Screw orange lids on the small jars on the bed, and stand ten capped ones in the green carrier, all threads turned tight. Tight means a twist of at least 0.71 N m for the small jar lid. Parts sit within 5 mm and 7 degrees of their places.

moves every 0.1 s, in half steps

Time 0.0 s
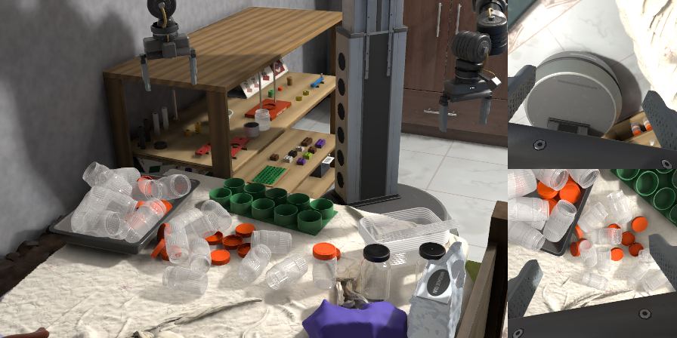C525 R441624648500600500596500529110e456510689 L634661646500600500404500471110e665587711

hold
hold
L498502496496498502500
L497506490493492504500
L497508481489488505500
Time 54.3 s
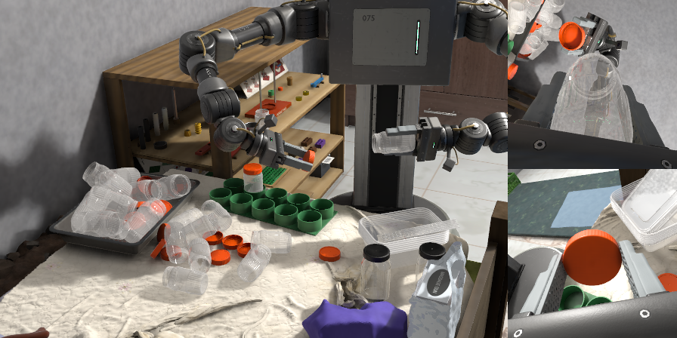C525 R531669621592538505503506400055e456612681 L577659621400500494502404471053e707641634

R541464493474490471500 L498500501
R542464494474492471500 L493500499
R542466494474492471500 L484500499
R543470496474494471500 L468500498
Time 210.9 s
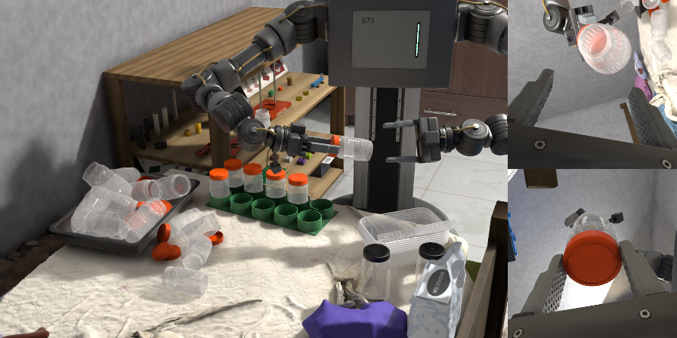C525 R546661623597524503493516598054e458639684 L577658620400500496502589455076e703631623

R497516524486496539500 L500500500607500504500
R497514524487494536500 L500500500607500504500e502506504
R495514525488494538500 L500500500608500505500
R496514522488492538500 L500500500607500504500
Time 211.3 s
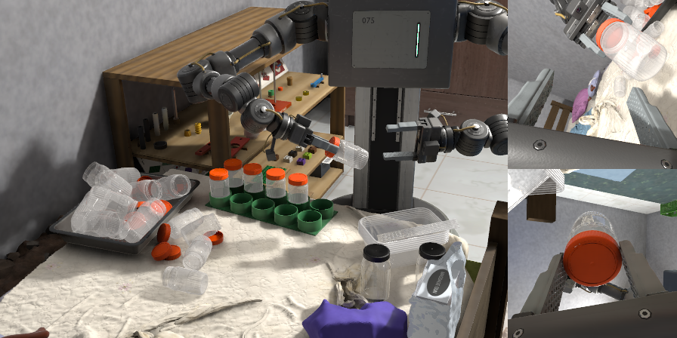C525 R546664628589546503485522596054e456632683 L577658620400500496499598521076e704632624

R494514523488492538500 L500500500607500504500e505506504
R494512523488490538500 L502500499607500504500
R495514525489490539500 L500498500608500505500
R494512523490490539500 L501500502610500504500e505508504
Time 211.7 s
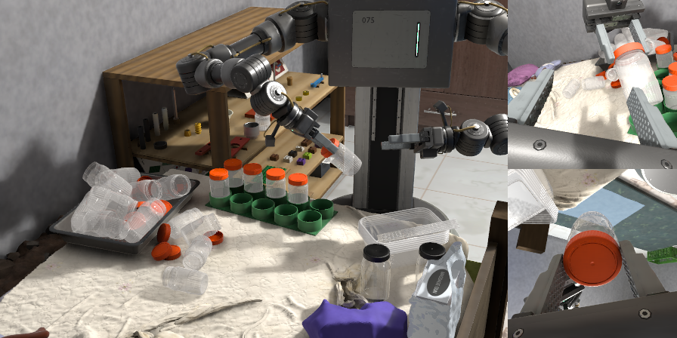C525 R544668633570571503471525592054e456625678 L577658620400500496496547588076e705634626

R492512524490490539500e512450467 L501500502610500504500
R492510524491488536500e512432467 L500500500607500504500
R492510524492488538500e520426460 L500500500607500504500
R491510522492488538500e527426457 L500498500606500504500
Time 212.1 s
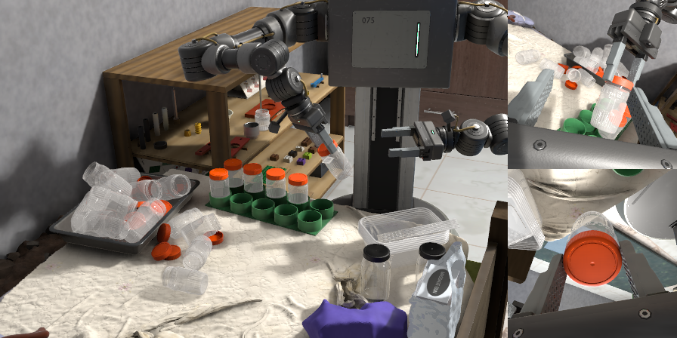C525 R542670638548588502458521588054e459612671 L577658620400500496496471596076e705636626

R491510522492488538500e535426455 L500500500607500504500
R492510524495488539500e546422450 L500500500608500505500
R492508524497486538500e557420449 L500498500608500505500
R491508522499486537500e567422450 L501502502608500505500
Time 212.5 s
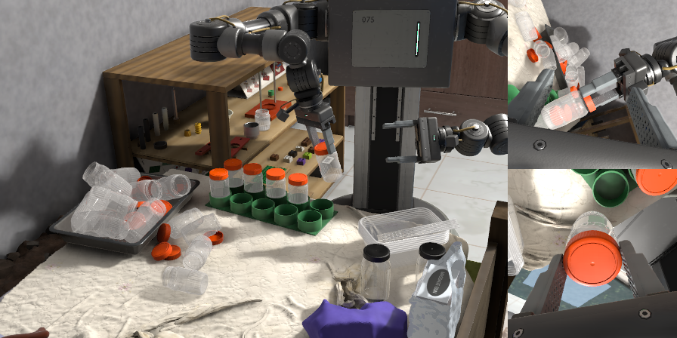C525 R541672643522597501445512583054e468597661 L577659620400500496498412548076e706638628

R490504521498488535500e568430454 L500498500606500504500
R491504518498490528500e562444464 L500500500591502503500
R494502514499492521500e550454475 L500498500571500502500
R497502508499496512500e533470485 L500502500541500501500
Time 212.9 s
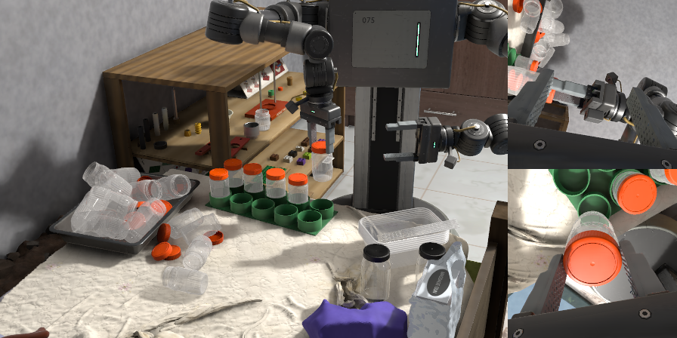C525 R539673647502600500438501578054e481584654 L577658620400500496501401485076e706639629

hold
hold
hold
R500508500e502498499
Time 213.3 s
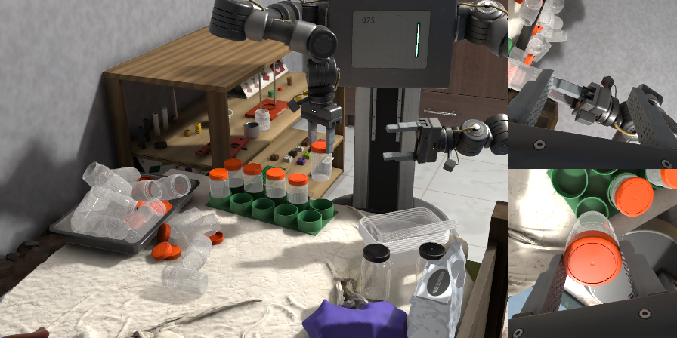C525 R539673647500600500438500578054e483583653 L577659620400500496501402478076e706639629

R500518500e501500497
R500536500501500497500e506512495
R501554502e503532489
R500570500
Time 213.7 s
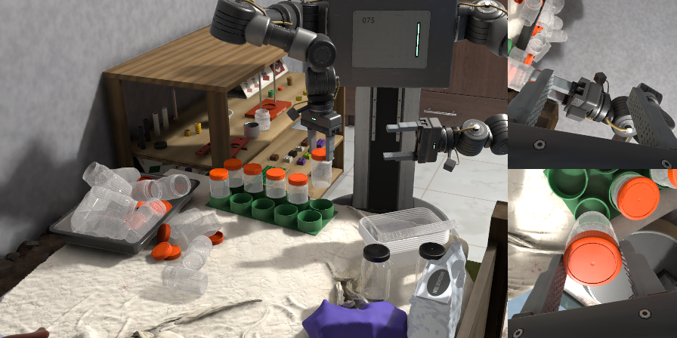C525 R539680647501600501438500578054e484585652 L577659620400500496501402479076e706639629

R500582500
R500582500
R501572502
R500552500
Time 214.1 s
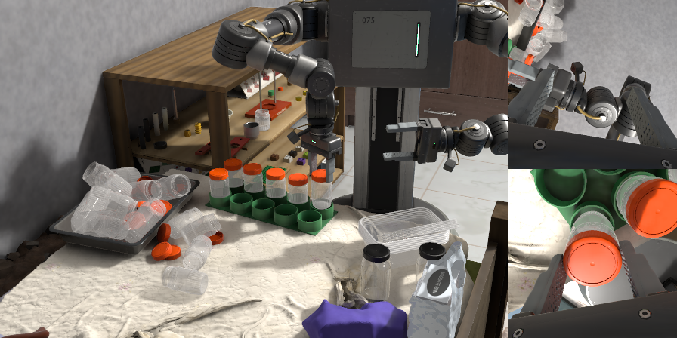C525 R539697647501600501438500578054e484600649 L577659620400500496501402479076e706639629

R500538500
R500522500
R501512502500500500510
hold
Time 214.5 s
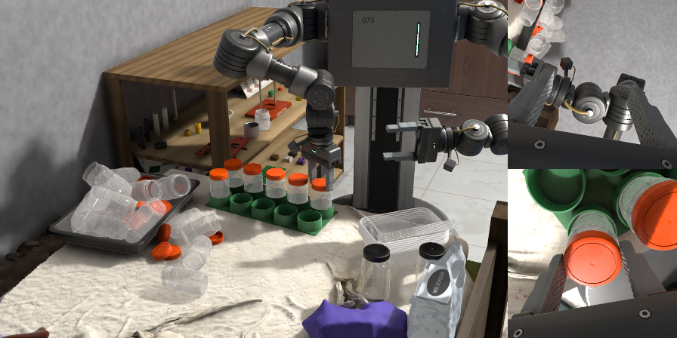C525 R539702647501600500438500578054e485605649 L577659620400500496501402479076e706639629

hold
hold
hold
hold
hold
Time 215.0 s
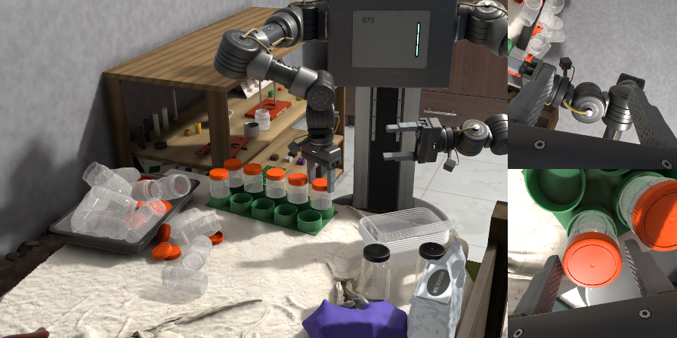C525 R539703647501600501438500578064e485605649 L577659620400500496501402479076e706639629

R499488498
R497474499
R484462495501502497500
R466460490500504496500
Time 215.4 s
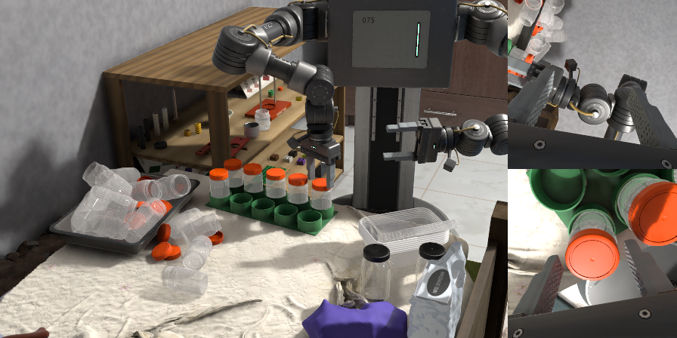C525 R538698647502600501438500578064e483601650 L577659620400500496501402479076e706639629

R440466484499508494500
R419476478498510492500
R403488473499512489500
R393496467498514487500
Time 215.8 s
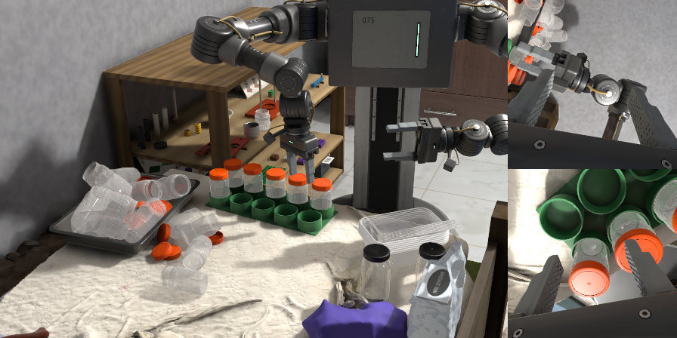C525 R525693643506600500442504582064e466598663 L577659620400500496501402479076e706639629

R389500467498514487500
R390500469499512489500
R390500469499514489500
R391500466499514489500
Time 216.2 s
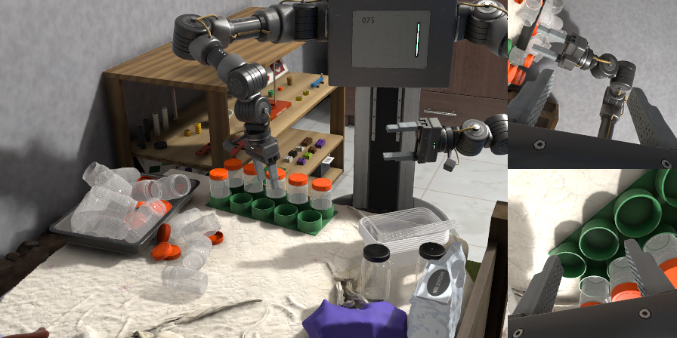C525 R499693635516599498452510587064e453600680 L577659620400500496501402479076e706639629

R389500467499514489500e474502545
R389500467499512489500e482500531
R390500469499514489500e491498518
R390500469501514488500e496504502
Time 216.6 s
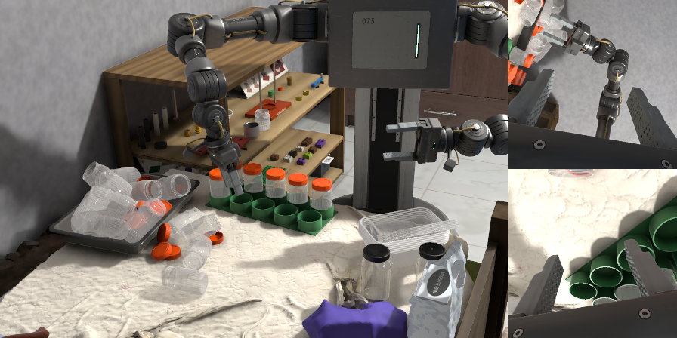C525 R476693628525597496462514591064e449600687 L577659620400500496501402479076e706639629

R390500469501512488500e506506486
R392502468501512488500
R400506468502514490500
R413514470502514490500
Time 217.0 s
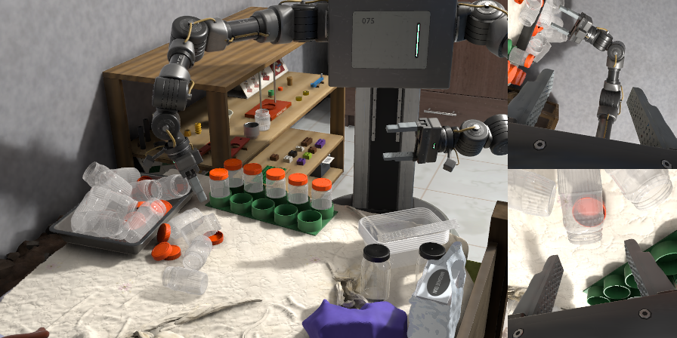C525 R456693623532595494470516594064e452603681 L577659620400500496501402479076e706639629

R441528476502512490500
R468538481501510493500
R494542488502508495500
R506536495500506496500
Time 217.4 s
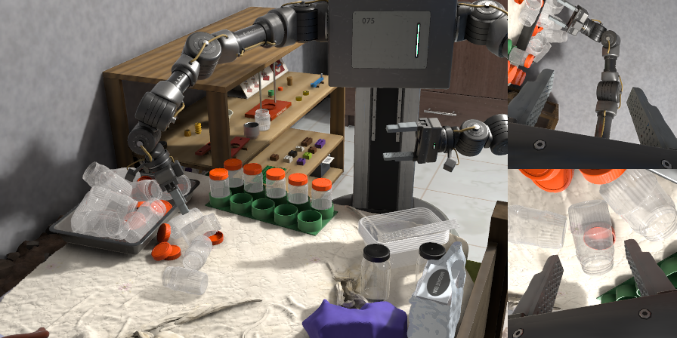C525 R446700618539592493480516597064e460612670 L577659620400500496501402479076e706639629

R507520496
R502506499500502500500
R500500500
hold
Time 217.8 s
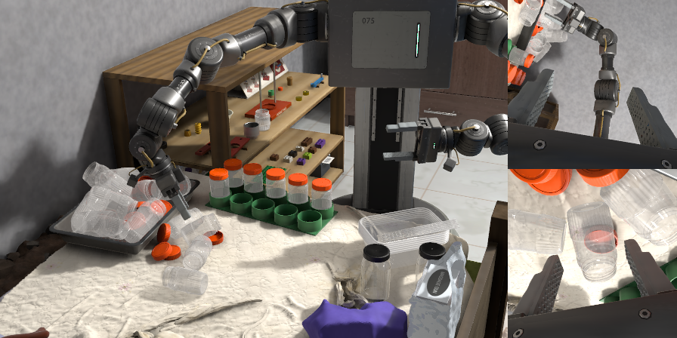C525 R447703618540591492482516597064e461614670 L577659620400500496501402479076e706639629

R503500501
R512504501500502500500
R521506503
R536514504501504497500
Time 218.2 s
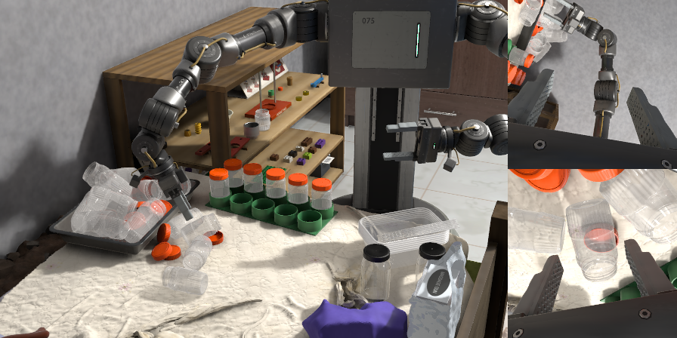C525 R449703618539592492483516597064e459614672 L577659620400500496501402479076e706639629

R547524505501506497500
R548538502501506497500
R542544499
R532544497500502500500
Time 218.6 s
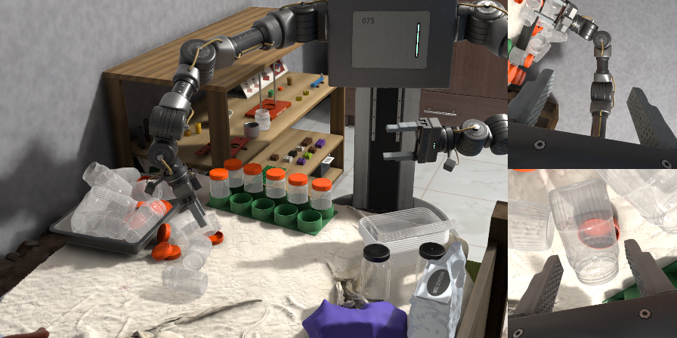C525 R458711618541591491486516598064e456618676 L577659620400500496501402479076e706639629

R521536496
R512524496
R506514499
R503506501
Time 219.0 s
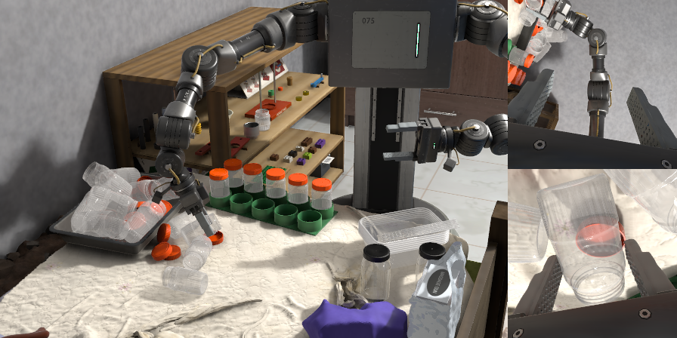C525 R462716618540591491487516598064e458621675 L577659620400500496501402479076e706639629

hold
hold
R500500500500500500460
R500500500500500500460
R500500500500500500460
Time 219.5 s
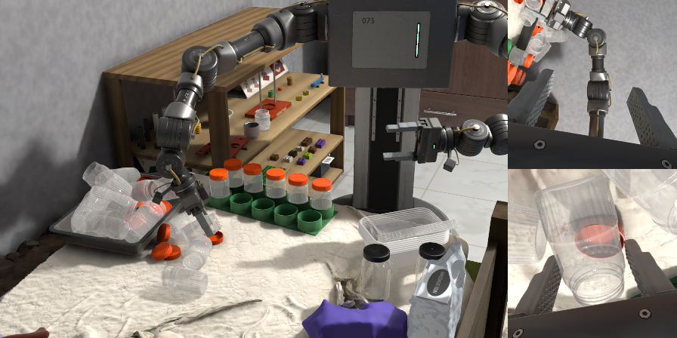C525 R462717618540591491487516598064e458622675 L577659620400500496501402479076e706639629

hold
R500500500500500500490
R500500500500500500490
R498494501500500500490
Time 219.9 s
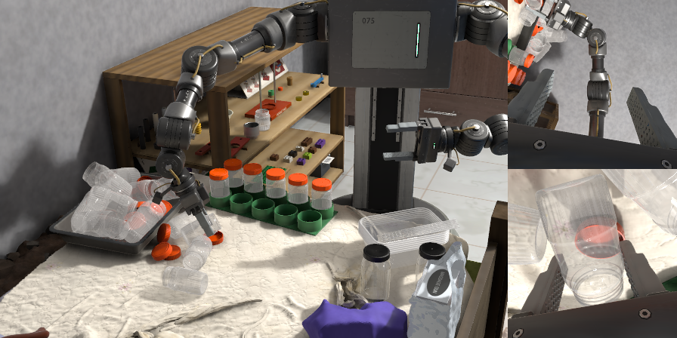C525 R462717618540591491487516598055e458622675 L577659620400500496501402479076e706639629

R496488500500500500490
R492472502500498500500
R488456504498496501500
R496440505496490505500
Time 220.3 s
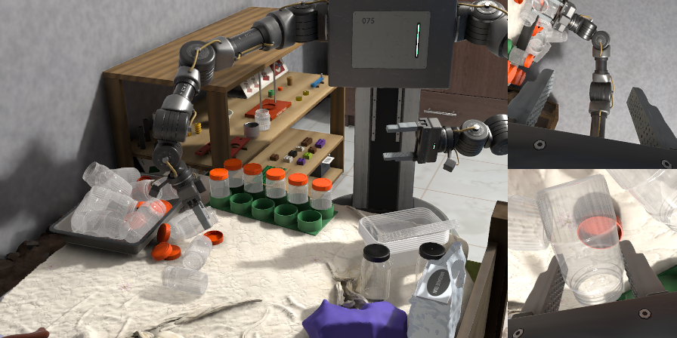C525 R460710618540591491485517597055e456618677 L577659620400500496501402479076e706639629

R513432504495484507500
R537432501494476510500
R563438499493470513500
R580446499492466515500
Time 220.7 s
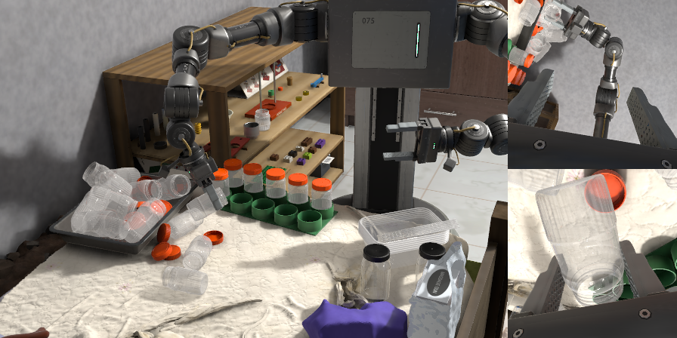C525 R469696618534594493466520592055e452608681 L577659620400500496501402479076e706639629

R590450501492466515500e501456497
R594450499492464515500
R596450498492464515500
R594450499494464514500
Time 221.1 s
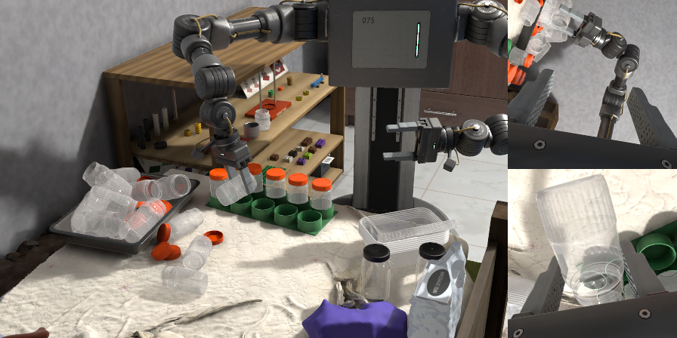C525 R488686618524597494441519579055e454600679 L577659620400500496501402479076e706639629

R594450499496464513500
R594450499496464513500
R594452499498464514500
R592452500498464514500
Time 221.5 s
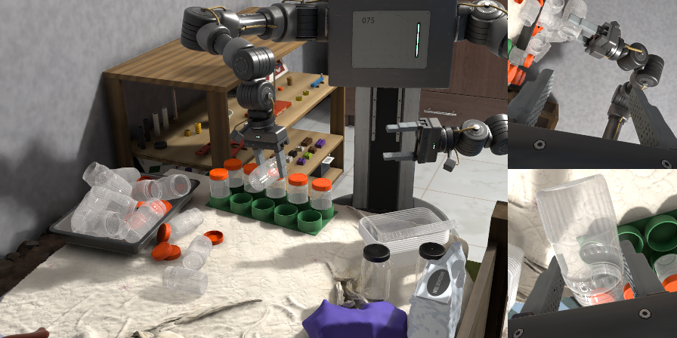C525 R508676618515599497421514560055e461592670 L577659620400500496501402479076e706639629

R594450499497464513500e566448444
R594452499499464512500e576428447
R595454501500464513500e587432446
R590460501502464513500e587448451
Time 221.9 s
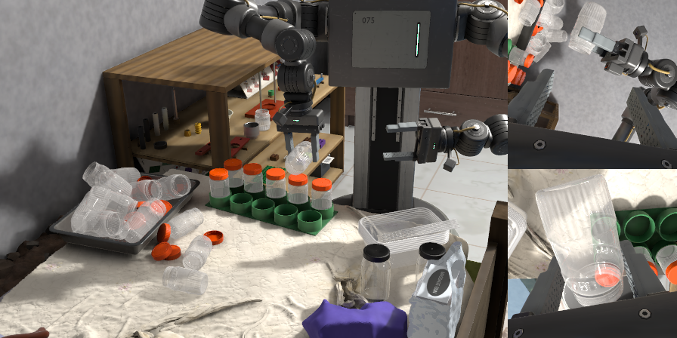C525 R527666618506600499407506537055e477580658 L577659620400500496501402479076e706639629

R581470501501468511500e580460459
R565480500502470508500e573458472
R544490502501466506500e554466483
R525496501501454502500e532478493
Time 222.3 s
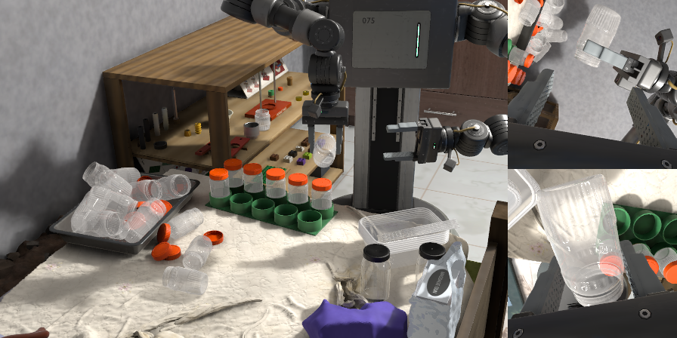C525 R540663619500600500401500513055e492571652 L577659620400500496501402479076e706639629

R510500502500440500500 L500498500
R500500500499422498500 L496500500
R500500500499402498500 L488500499
R500500500500392500500 L475500499
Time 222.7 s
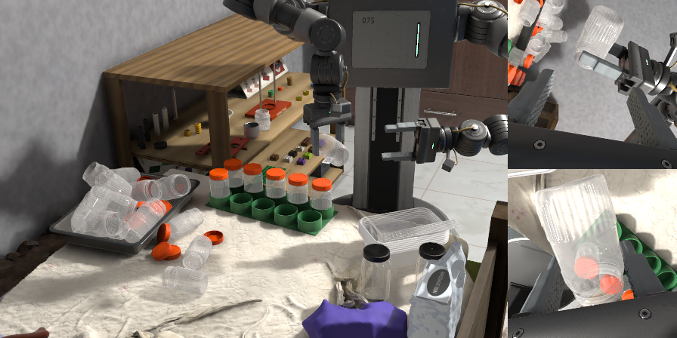C525 R540663619500600500411500454055e494569652 L575659620400500496501402479076e706640628

R500500500500386500500 L460498500
R500500500500386500500 L450498499
R500498500500386500500 L445500499
R500500500500398500500 L454500499
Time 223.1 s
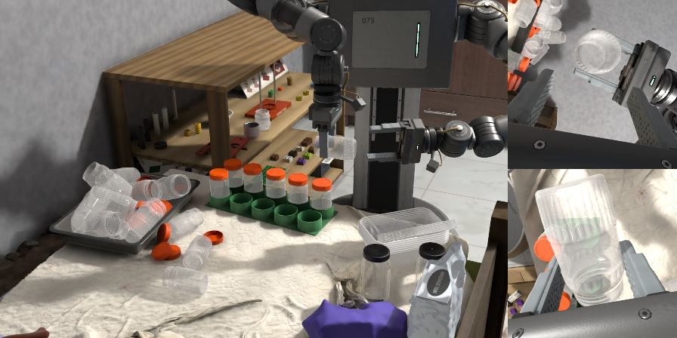C525 R540663619500600500473500404055e496566652 L565658620400500496501402479076e697642625

R500500500499420498500 L469500500
R500500500499448498500 L482500500
R498498501500476500500
hold
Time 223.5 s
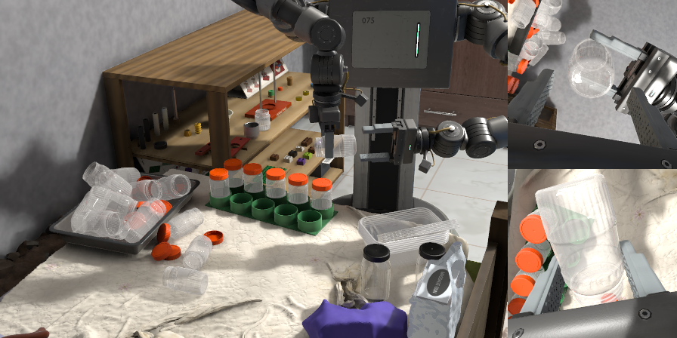C525 R540663619500600500504500400055e496565653 L562658620400500496501402479076e693644624

hold
hold
B500500504
B500500515
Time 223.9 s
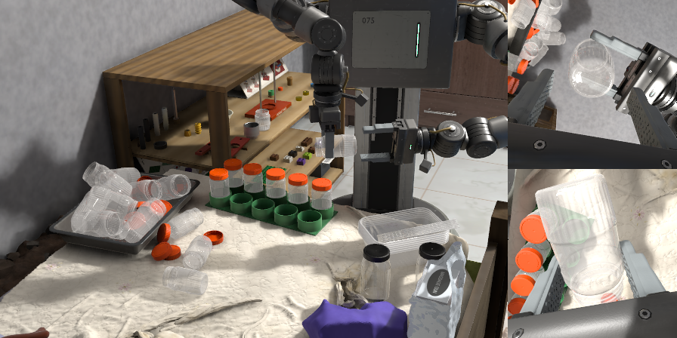C525 R541663618500600500504500400055e497565653 L562659619400500495501402479076e693644624

B500500532
R504500500 L504500498 B500500549
R506500499 B500500561
R504500498500498500500 L504498500 B500500569
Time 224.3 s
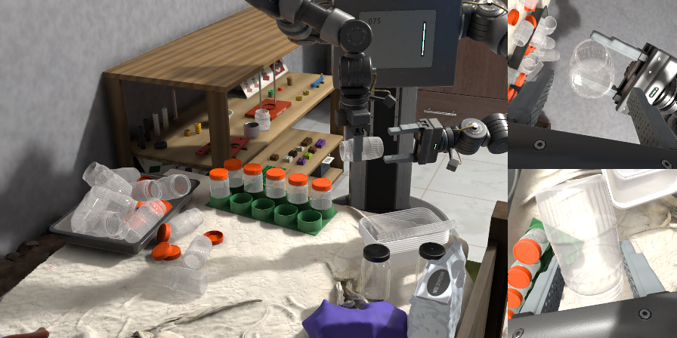C525 R559663611500600500519500402055e508565640 L580659615402500481504402479076e706643636

B500500572
B500500569
B500500561
B500500551
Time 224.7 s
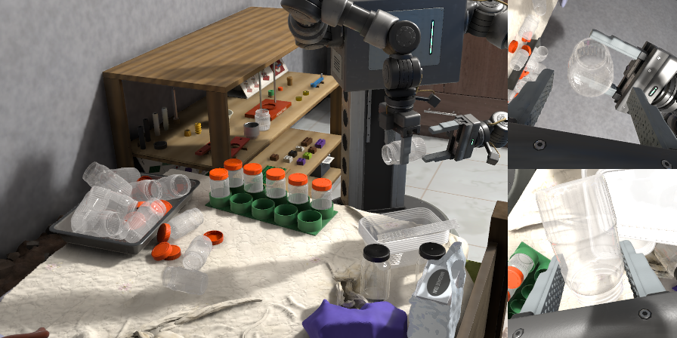C525 R584663605500600500538500408055e529565623 L604658613407500462508402480076e724643660

B500500536
L497500499 B500500519
R496500502 L496500500
Le497494495
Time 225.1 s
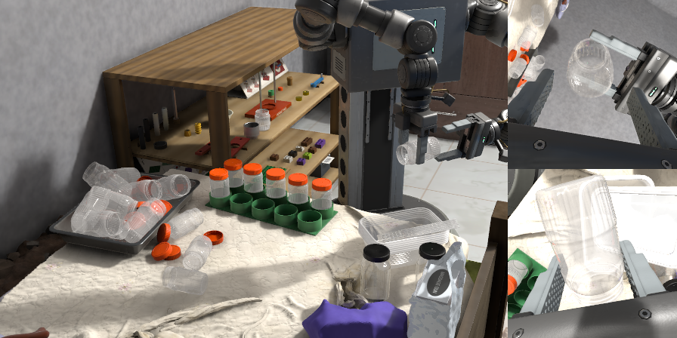C525 R590663605500600500543500410055e537565619 L610658614409500457509402481076e729643669

hold
R500498500
hold
hold
hold
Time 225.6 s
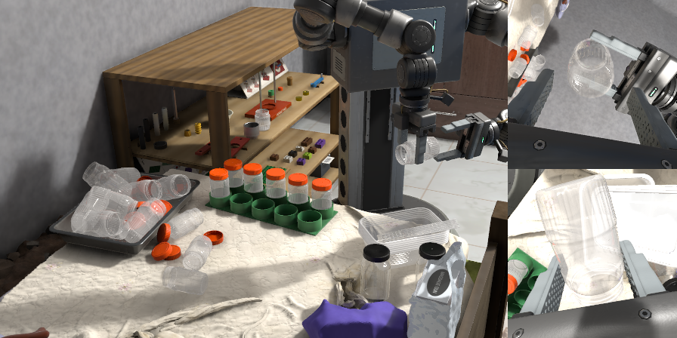C525 R590663604500600500543500410055e536565619 L609658614409500458509402481076e728643668

R505500502 L495500498
R512500505 L488500495
R522498511 L478500489
R531498516 L470500486
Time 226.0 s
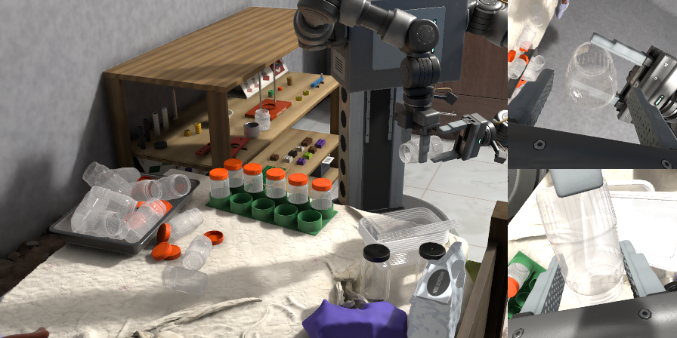C525 R593662606500600500543500410055e538565619 L606658612409500458509402481076e726643666

R535498516502502499500 L465500484
R537500515 L465500484
R527500513 L476500488
R516500510499500498500 L486500494500500500460
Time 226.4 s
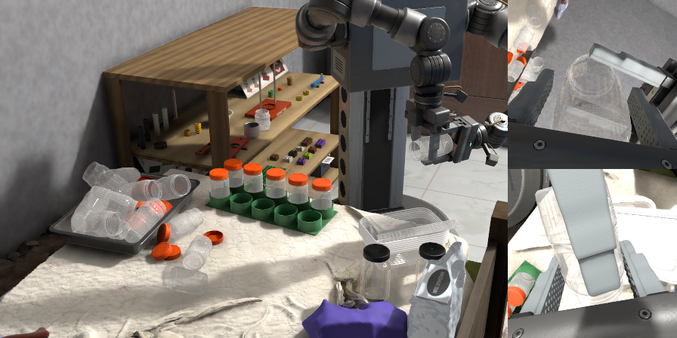C525 R599662609500600501542501409055e544565619 L600658609409500458509402481076e720645662

R509498504 L492500497500500500460
L496500497500500500460
L499500498500500500460
L500500500500500500460
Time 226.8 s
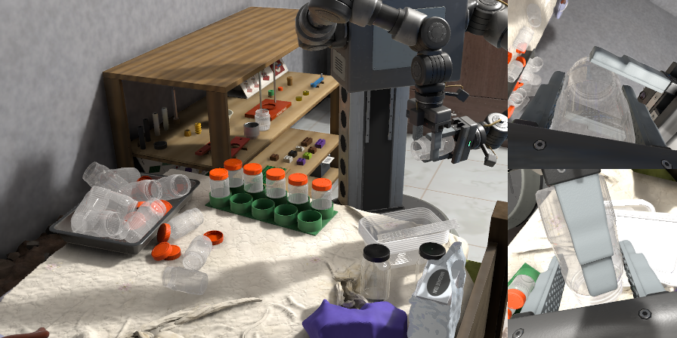C525 R600662609501600501542500409054e544565619 L599658609409500458509402481055e719645662

L500500500500500500490
L500500500500500500490
L500500500500500500490
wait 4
R500500500500500500517
hold
hold
hold
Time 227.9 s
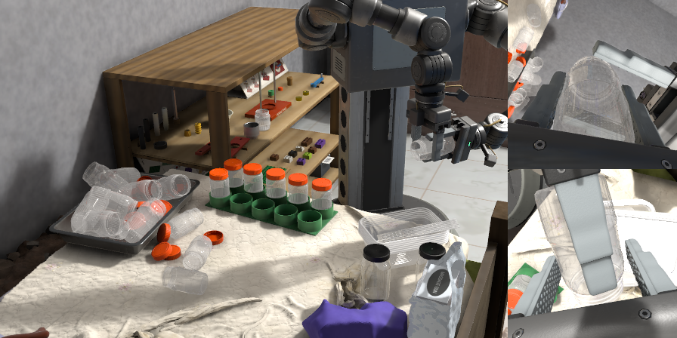C525 R600662609501600501542500409072e544565619 L599658609409500458509402481054e719645662

hold
hold
R497500499
R492500497
R483500493
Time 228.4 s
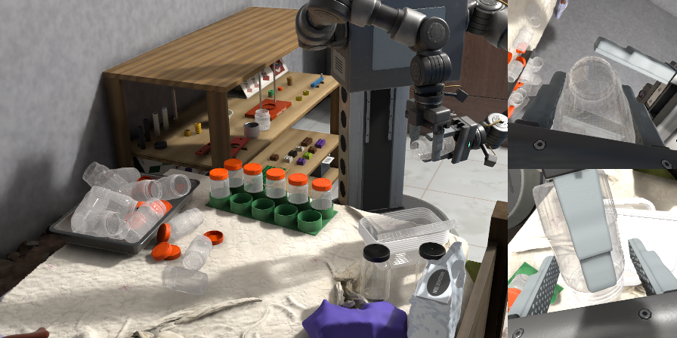C525 R599662609501600501542500409072e544565619 L599658609409500458509402481054e719645662

R471500488
R457502486500504500490
R443506484501508502500
R428512487501516502500
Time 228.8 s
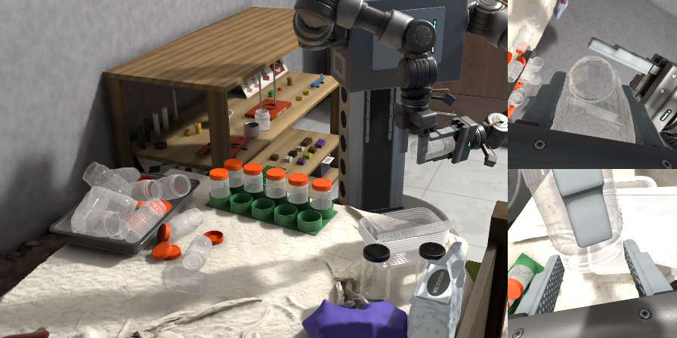C525 R589663606501600501538501408062e536566618 L599658609409500458509402481054e719645662

R417518491503526501500
R405524495504534503500e424512505
R400526497503536505500
R396526499503538505500
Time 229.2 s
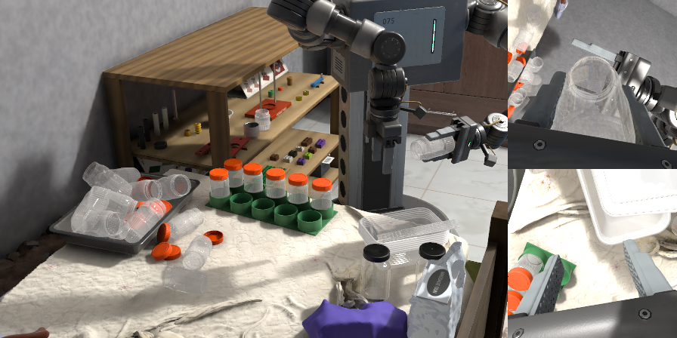C525 R569668604499600503515503401062e521569619 L599658609409500458509402481054e719645662

R396528499502540504500e410536512
R395528497502540504500e407544516
R395528497503540505500
R396528499501538506500
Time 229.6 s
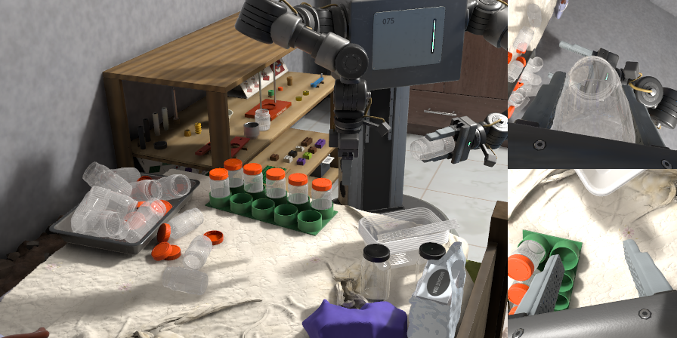C525 R550673604498600505490505401062e502576623 L599659609409500458509402481054e719645662

R398526498501538506500
R398528498501538506500
R395528497501540506500
R396528499501540506500
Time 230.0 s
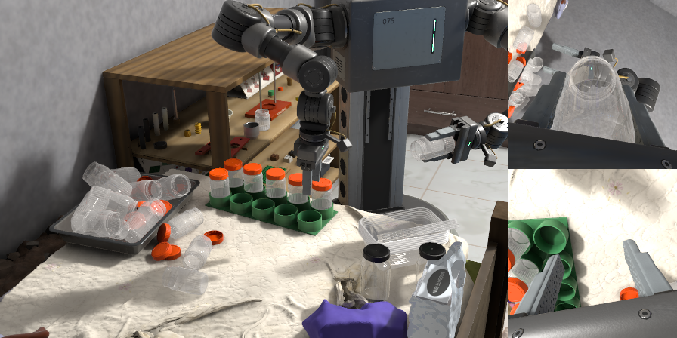C525 R526680603495600507459505409062e487582629 L599658609409500458509402481054e719645662

R396528499501538506500e447520536
R396528499499538507500e453518535
R395526497499540507500
R397526496499538507500
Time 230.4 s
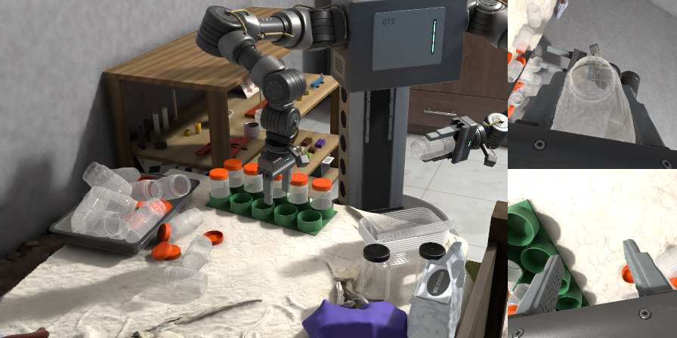C525 R504686603493599509435502424062e476587637 L599658609409500458509402481054e719645662

R395528497499538507500e458540533
R398528498499538507500
R396528499499540507500
R398526498499538507500
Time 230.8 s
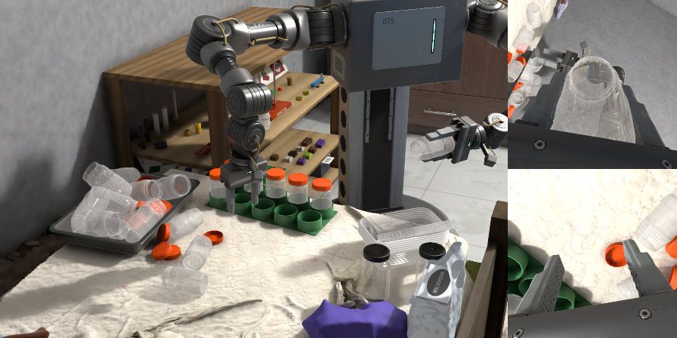C525 R482692603492599511416499446062e468594644 L599658609409500458509402481054e719645662

R398526498500538509500
R395528497498538510500
R397528496498538510500
R398528498498538510500
